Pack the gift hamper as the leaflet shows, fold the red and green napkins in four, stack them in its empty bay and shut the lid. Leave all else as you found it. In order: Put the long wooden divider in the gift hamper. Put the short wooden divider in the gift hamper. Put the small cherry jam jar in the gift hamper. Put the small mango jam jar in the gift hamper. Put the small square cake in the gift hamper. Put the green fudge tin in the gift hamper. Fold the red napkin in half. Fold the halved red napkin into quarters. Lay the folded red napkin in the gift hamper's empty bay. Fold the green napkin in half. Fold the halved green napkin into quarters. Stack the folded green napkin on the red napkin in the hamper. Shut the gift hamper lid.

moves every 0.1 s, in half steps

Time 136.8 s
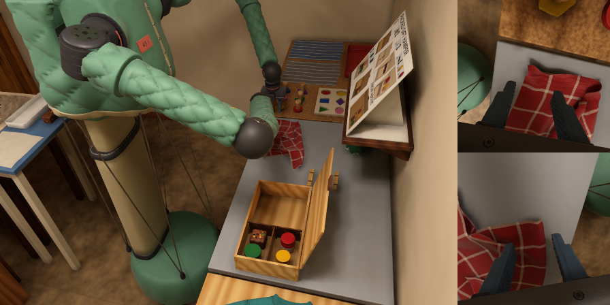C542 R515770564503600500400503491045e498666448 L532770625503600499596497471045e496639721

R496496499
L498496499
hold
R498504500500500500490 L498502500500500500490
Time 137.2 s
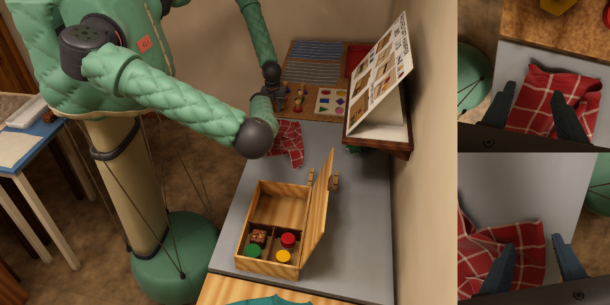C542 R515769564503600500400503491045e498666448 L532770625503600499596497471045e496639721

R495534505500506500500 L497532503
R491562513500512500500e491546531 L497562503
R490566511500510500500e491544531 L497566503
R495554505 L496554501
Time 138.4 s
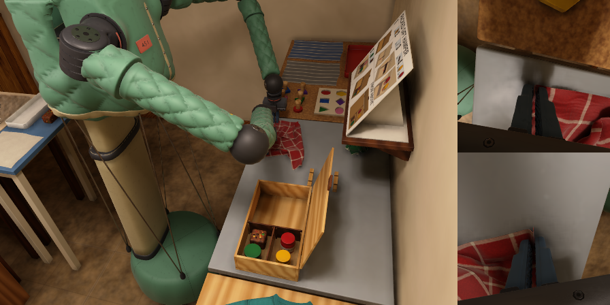C542 R516785566503600500400503498006e496676454 L534785625503600499595496471006e501647715

R508500498 L507500496
R508500498 L508500498
hold
R502500500
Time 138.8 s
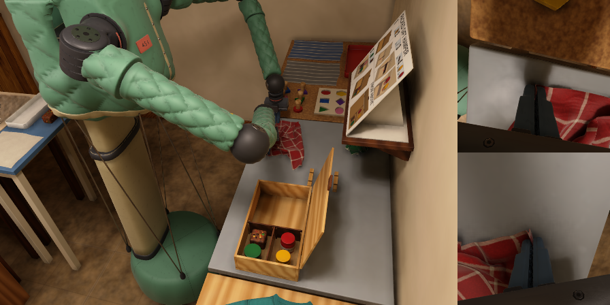C542 R518785566503600500400503498002e496675454 L536785625503600499595496471002e501647715

hold
R498500499
hold
R498496499 L498496499
R493480498 L496478499
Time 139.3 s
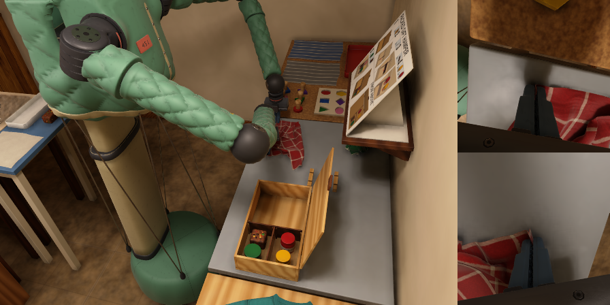C542 R518785566503600500400503498002e496675454 L536785625503600499595496471002e501647715

R491458498 L492456500
R487434497e514464490 L487432499e490468517
R484418494 L485418498e486464520
R482408492 L483408498e481462523
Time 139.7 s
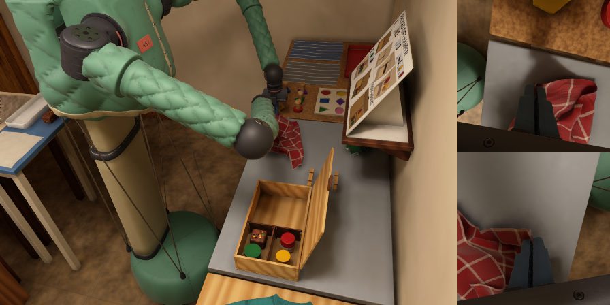C542 R516771566503600500400503498002e498668451 L534771625504600499595496471002e497641720

R482402494 L481404498e476462527
R482400494 L483400498e470462530
R482402494 L483402498e471466526
R482400494 L483400498e471464526
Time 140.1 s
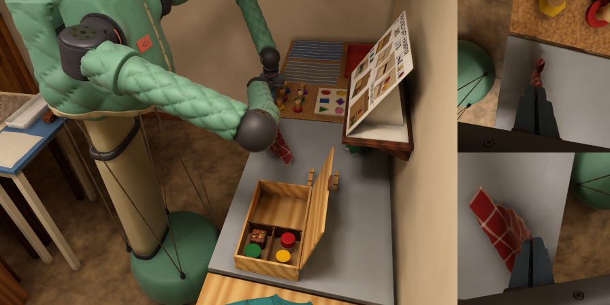C542 R512749565503600500400503498002e500657445 L531749625504600499595496471002e490632727

R482400494 L483400498
R482402494 L483402498
R482400492 L483400498
R480400493 L483400498
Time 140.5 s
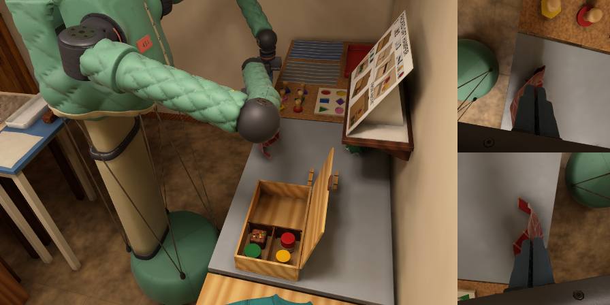C542 R509728564503600500400503498002e502646441 L527728625504600499595496471002e482625732

R480402493e509444494 L483402498
R482400494e509442496 L483400498
R484410494e507448494 L484408500
R488442495e504470499 L490442500
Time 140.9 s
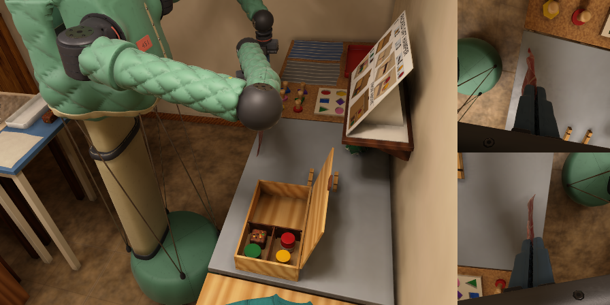C542 R506709563504600500400504498002e503634438 L524709624504600498595496470002e474621736

R493480498 L496480499
R497498497
hold
hold
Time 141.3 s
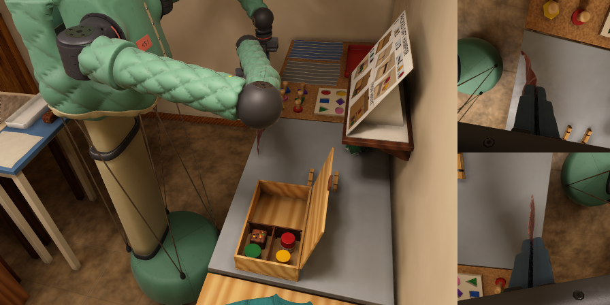C542 R506708563503600500400503498002e503632438 L524708624503600498595496470002e474620737

hold
hold
hold
hold
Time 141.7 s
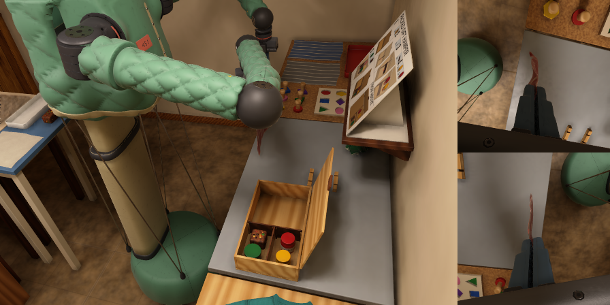C542 R505708563503600500400503498002e503632438 L524708624503600498595496470002e473620737

hold
hold
hold
hold
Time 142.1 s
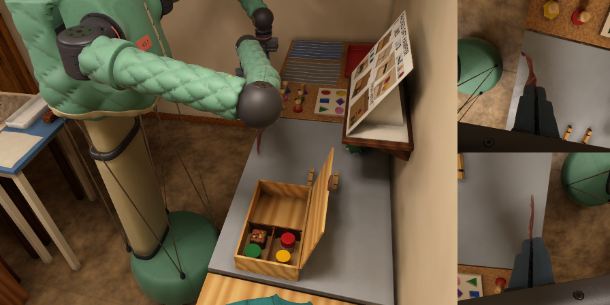C542 R506708563503600500400503498002e503632438 L524708624503600498595496470002e474620737

hold
hold
hold
hold
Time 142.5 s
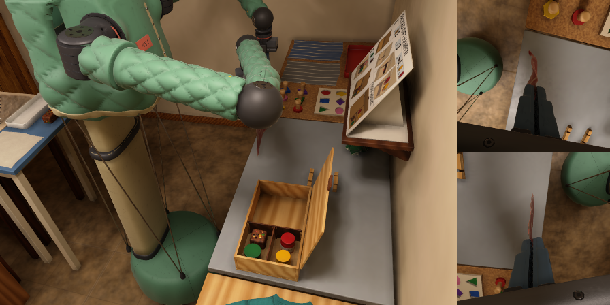C542 R505708563503600500400503498002e503632438 L524708624503600498595496470002e474620737

hold
hold
hold
hold
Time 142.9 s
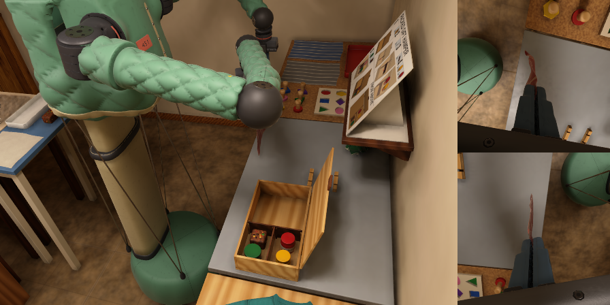C542 R506708563503600500400503498002e503632438 L524708624503600498595496470002e474620737

hold
hold
hold
R515522492498502500500 L517520496
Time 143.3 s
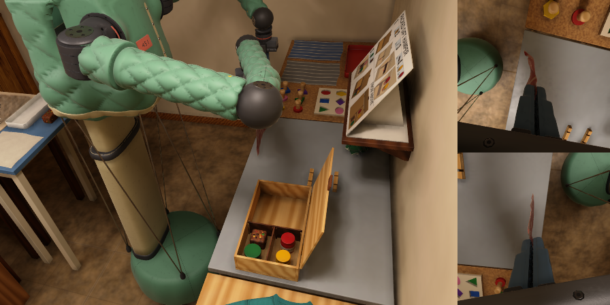C542 R506708563503600500400503498002e503632438 L525708624503600498595496471002e474620737

R534542486498506500500 L534542489
R545552483500508500500 L546552485
R551552481500510500500 L551552483
R554552478500510500500 L555552482
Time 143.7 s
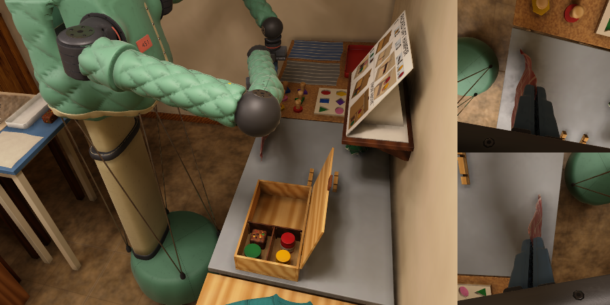C542 R516719560502600500400502504002e502637437 L535719621503600499596497471002e483623732

R558554477500508498500 L559552481e564518459
R560554477500508498500 L561554481
R562554476500508500500e498524507 L565552480
R564556476500508500500 L565554480
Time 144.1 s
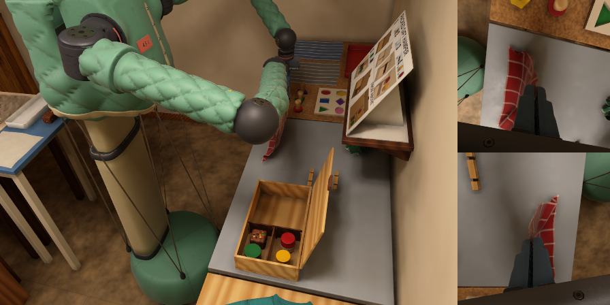C542 R530730555502600500400502510002e500642436 L549730617503600498596497471002e494627724

R565556478500508498500 L567554479
R565556478500510498500 L565556480
R566556476500510498500 L567556479
R564554476500508498500 L565554480
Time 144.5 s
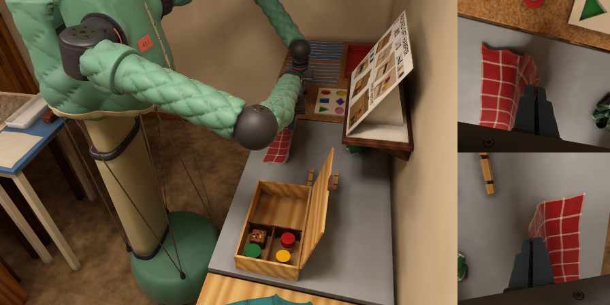C542 R543741552502600500401502516002e499648438 L561741613503600499596497471002e505632715

R564554476500508498500e504528526 L565554480
R564556476500508500500e505530530 L567554479e556530441
R564554476500508500500e506534532 L565554480e553528438
R566556476500508498500e505536536 L567556479
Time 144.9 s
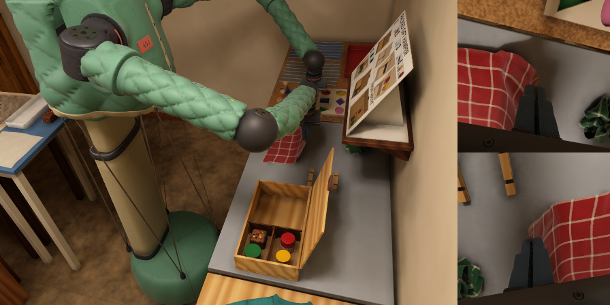C542 R557752547502600500402502521002e500654442 L576753609503600498596497471002e515638705

R560550477500508498500 L559548481
R537534485 L538530487
R511512493
R497500497 L499498502
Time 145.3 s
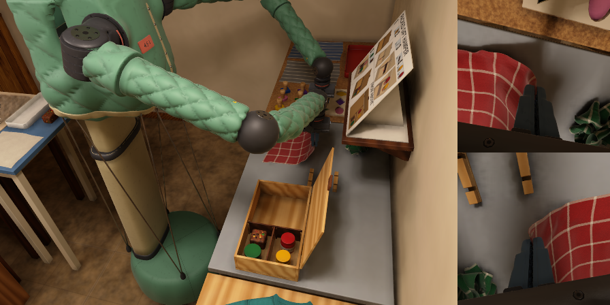C542 R566760544502600500403502525002e500657445 L585760606503600499596497471002e520641698

hold
L496498501
hold
R493502498 L494500499
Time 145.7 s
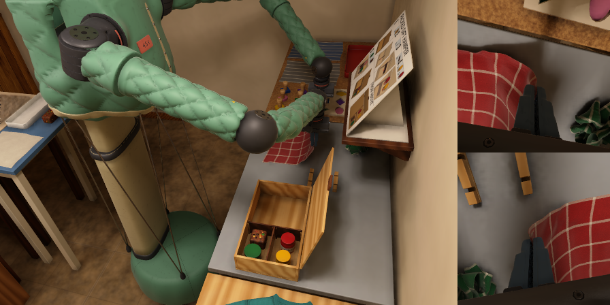C542 R565759544503600500403503525002e500657445 L584760606503600498596496471002e520641698

R462504503 L464502505
R428506509498502500500 L431504511
R414508511e492514494 L415506515
R414510511e492514494 L413510515500502500500
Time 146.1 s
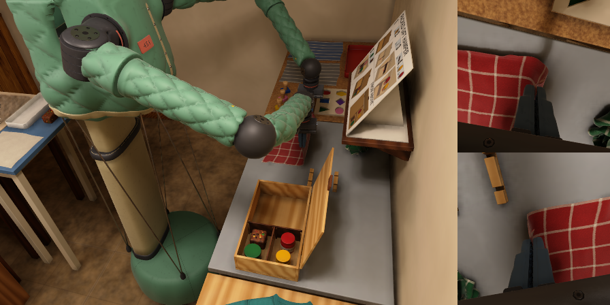C542 R551761547503600499403503525002e498659442 L571761608504600498595496470002e515641704

R419520514e492522502 L417522516
R430530515 L430530517
R438538515 L436538518
R442540514500500500500 L440542517
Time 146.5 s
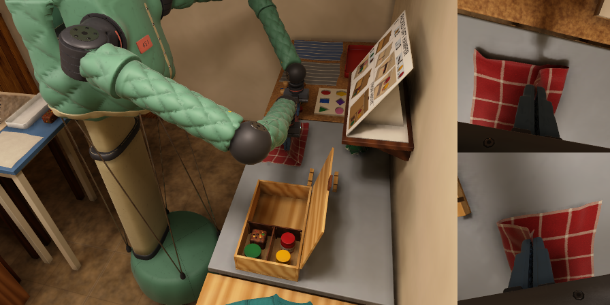C542 R538767550503600499403503525002e496663441 L558767611504600498595496470002e510643709

R446542513 L445540518
R455536511 L454534513e498514499
R473522507 L471522507
R490506500
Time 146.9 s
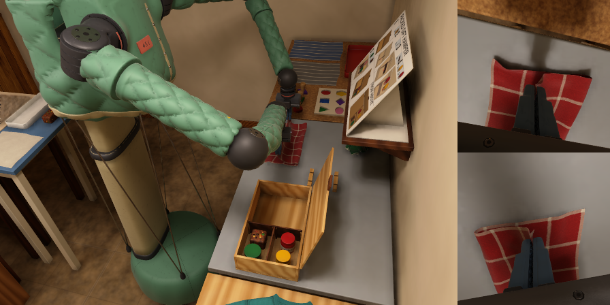C542 R529775553503600499403503525002e494670442 L549775614503600498595496470002e507645710

hold
hold
L498498500
R496498499 L494498501
R476502504500504500500e500506510 L483500504502504500500
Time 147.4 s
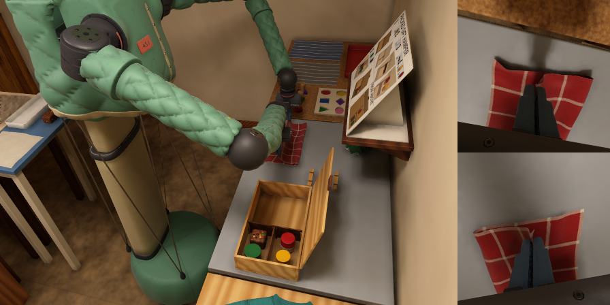C542 R529775553503600499403503526002e494670442 L548775614503600498595496469002e507645710

R457506511500508500500e499512511 L471504507502506500500
R452510514500508500500 L467510510500508500500
R454516513500508500500 L469516510500508500500
R465524509 L475522506
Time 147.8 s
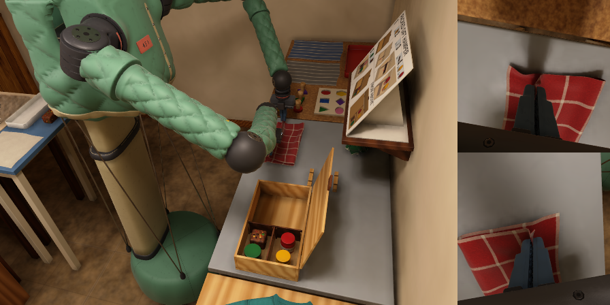C542 R519778556503600499405503531002e492673443 L542777616503600498593496464002e505646712

R474530504498504500500 L483530504502504500500
R484532502 L488532503
R492528500500502500500 L492526502
R498514499 L494514501
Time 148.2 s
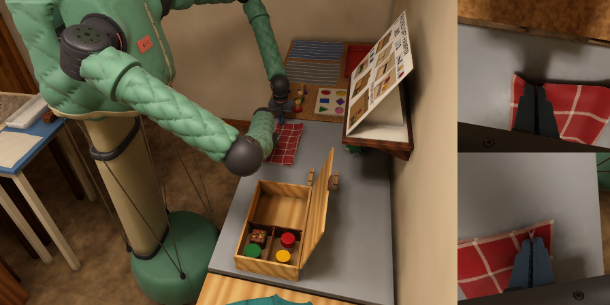C542 R517784557503600499405503533002e490678444 L540783617503600498593496463002e506649711

R497504497
L496506501
hold
hold
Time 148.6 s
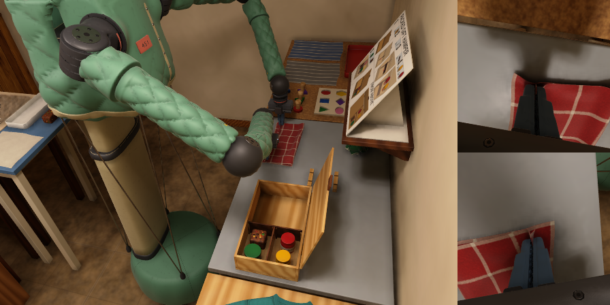C542 R516784557503600499405503533002e490678444 L540783617503600498593496463002e505649711

R492498502498500500513
R483498504498500500524
R471498507
R463496509e500506508 L494504501500500500513
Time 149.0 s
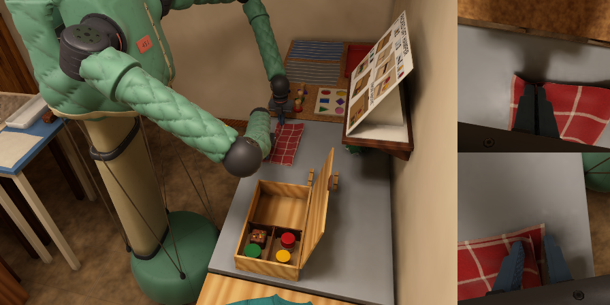C542 R513784558503600498405503532026e490679445 L541783617503600498593496463002e505649711

R462486512e504500507 L488504503
R471470509 L481504505500500500524
R490454502500496500500 L469502508
R507446496502488500504 L461496510
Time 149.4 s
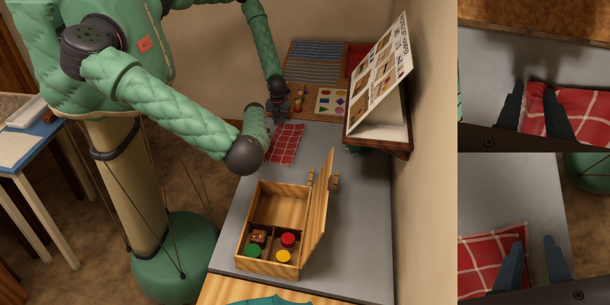C542 R508777560503600499405503530026e491677444 L536784619503600498593496463026e504649712

R524460490504470499500 L461484510
R538480487506452499508 L469470508e492486510
R546492485506444499500 L483454498500504500500e499478506
R550494486506440501503 L496444483500508500506
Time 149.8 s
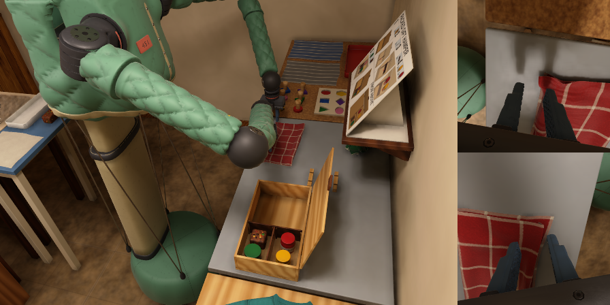C542 R515774557503600503400503501034e494668442 L531779620504600498593496462026e501646716

R550494486506440501500 L490458449502524501500
R550494484506440501504e520458505 L478480419502542501510
R549494482507440502500e521460511 L468492403502550501500
R550492484507440502503 L465492401502550500505
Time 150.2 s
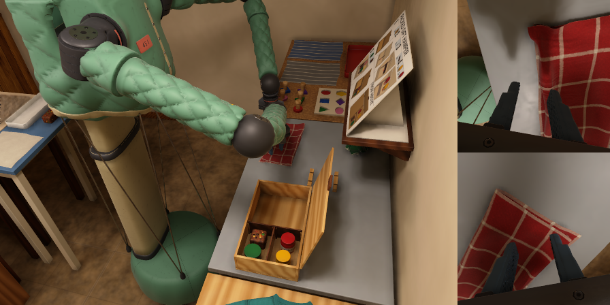C542 R528773554499600509412503453044e498659442 L527773603502600499577498436041e508647708

R544492485507440502500 L463492402500550500500
R542492486507440502500 L464490402500552502505e563522421
R535492485505440503500 L466492405502550500500e565516414
R534492486503440503500 L472492404502550500500
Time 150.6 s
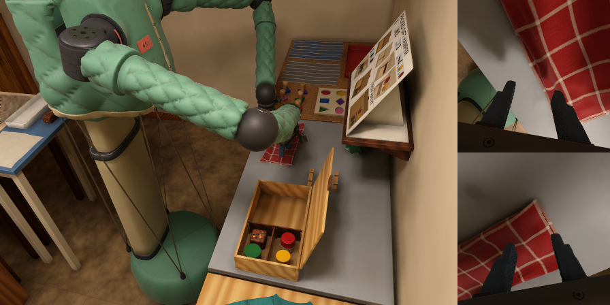C542 R537772551491599511441504419044e500654443 L520772582502600499547498412046e521652693

R530492488503440505500 L481492400502550500500
R522494490503442505503 L490492401502548500500
R514494490503442505500e511502526 L500492401502546500500
R508492492501444506500e511500528 L508492405500542500500
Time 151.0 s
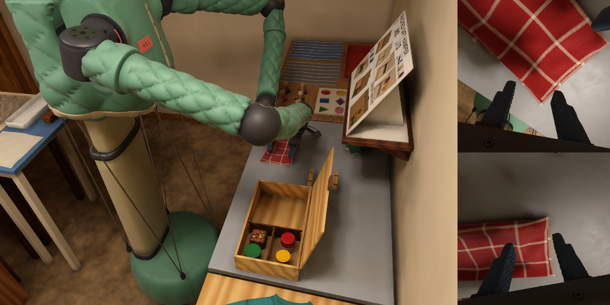C542 R542771549483598507480504402047e503652447 L519771560502600500513499401046e533655672

R503494495500464502500e508504523 L504494441500526500500
L501494479
R496496499500498500500
R496496501 L496498501500500500500
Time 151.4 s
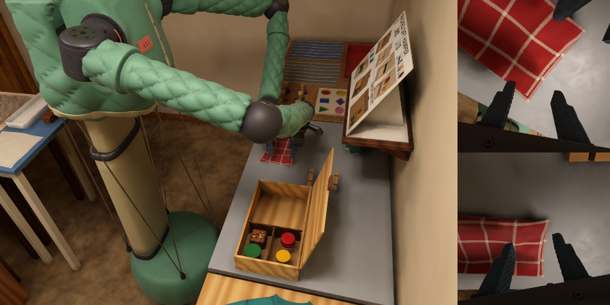C542 R543771548481598506491504400047e503651449 L520770555501600500506499400046e536655664

hold
L498498499
hold
hold
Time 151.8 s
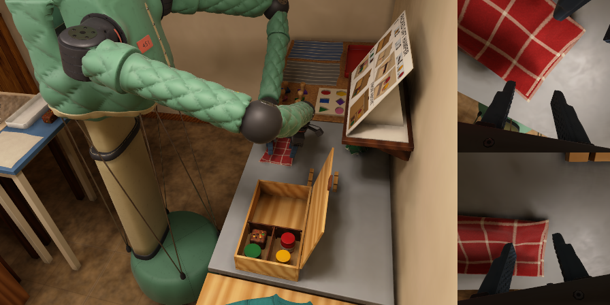C542 R543771548481598506491504400047e503651448 L520771555501600500506500400046e536655664

hold
R489530497504510499503 L496530499504508501503
R483560496506520499500 L495562497508516500500e512524450
R486564493504514499500 L497564495508512500500e509528454
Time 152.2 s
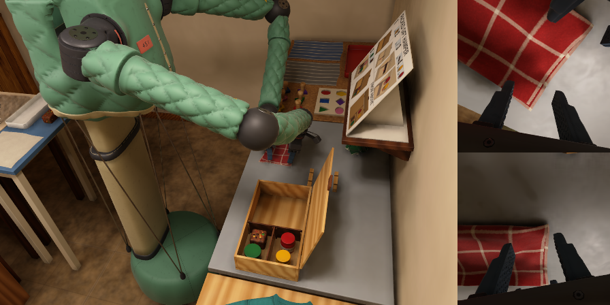C542 R541779548482598510483507402050e501657447 L520779555501600503499503400049e538658660

R495548495 L499548494e501526471
R498530499502502500500 L498532500
R495516503502500500487 L497518503500500500488
R498506507 L498504507
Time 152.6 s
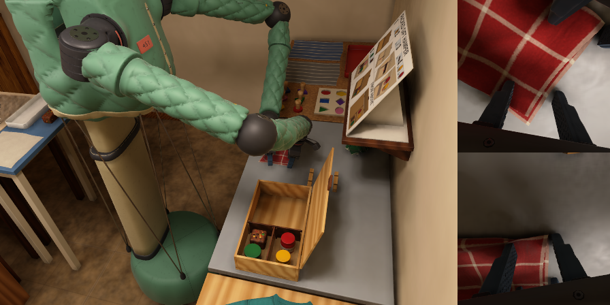C542 R541785547482598510482507402038e500661448 L520785555501600504498504400048e537661656

R499506513500500500480 L497502511500500500476
R501506520502500500500 L498502515
R501504522504500499490 L500500516500500500490
R501504522504498499490 L500500516500500500490
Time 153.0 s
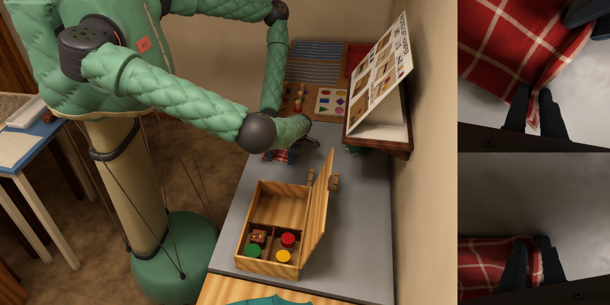C542 R541785549482598509481506402018e501662451 L520785557501600504498504400015e536661659

R501504520504498499491e503512520 L499500515500500500492
R501504520504500499491 L499500515502500500493
R499504515504500499495 L497500513
R498504507502500500495
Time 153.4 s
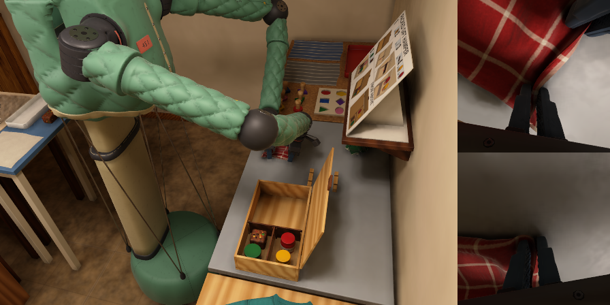C542 R542785553482598510482506402010e502662454 L520785561501600504498504400009e536660661

R497504503502500500495 L497500503500500500495
R497504503502500500495 L498500500500500500495
L498500500500500500495
hold
hold
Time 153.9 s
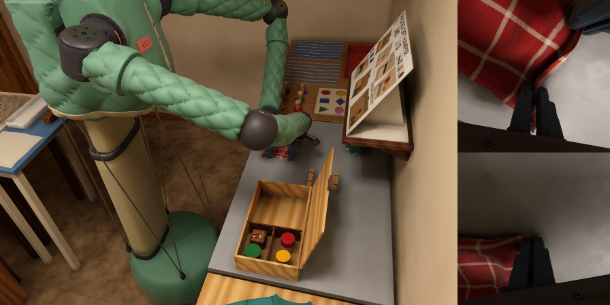C542 R542785554482598510482507402003e502662454 L520785561501600504498504400007e536660662

hold
hold
R498488499496500499500 L498486500495500497500
R498474500489500497500 L499472502488500495500
R499464504490500494500 L497464505490500492500
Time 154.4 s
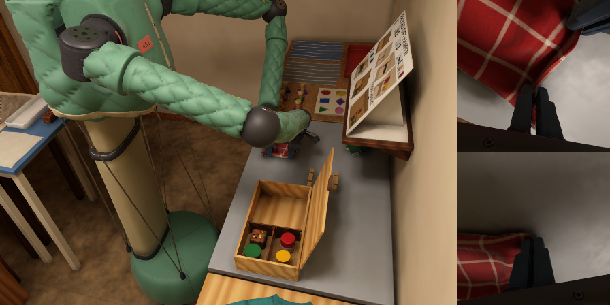C542 R542782554484598506482503402003e503660455 L520782562503600499498499400007e534659666

R497460505494500493500 L497460505496500493500
R499452502499498494500e511470501 L499452502499498494500
R501442504499498494500 L501444504499498494500
R503438505499498494500 L501440506499498494500
